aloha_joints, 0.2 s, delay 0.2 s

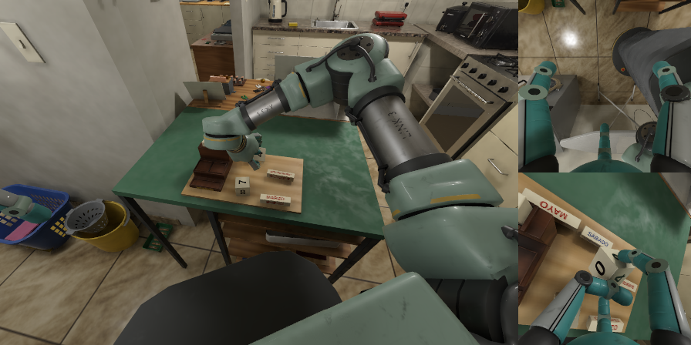R joints 106 19 -119 105 -146 106 -6, 570 -166 98, 46 -43 -78, -52 -84 15, 47, tips 0 28 102, 28 15 148, -30 15 148. L joints -11 132 47 125 -73 106 -67, 288 254 342, 0 0 -100, 0 -100 0, 142, tips 0 82 147, 71 -41 147, -71 -41 147. Torso joints 344. Base. Head -19 47. Camera 101 -25 529, 64 -23 -73, -33 -94 0
[-0.197, 2.304, 0.822, 2.181, -1.278, 1.842, -1.176, 1.00, 0.000, 0.082, 0.147, 0.071, -0.041, 0.147, -0.071, -0.041, 0.147, 1.854, 0.324, -2.083, 1.836, -2.547, 1.852, -0.103, 0.33, 0.000, 0.028, 0.102, 0.028, 0.015, 0.148, -0.030, 0.015, 0.148, 0.344, 0.000, 0.000, 0.000, -0.335, 0.815]

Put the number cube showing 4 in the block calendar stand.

[-0.196, 2.304, 0.822, 2.179, -1.278, 1.844, -1.178, 1.00, 0.000, 0.082, 0.147, 0.071, -0.041, 0.147, -0.071, -0.041, 0.147, 1.834, 0.258, -2.028, 1.845, -2.635, 1.912, 0.459, 0.22, 0.000, 0.029, 0.102, 0.023, 0.014, 0.146, -0.024, 0.014, 0.147, 0.343, 0.000, 0.000, 0.000, -0.334, 0.815]
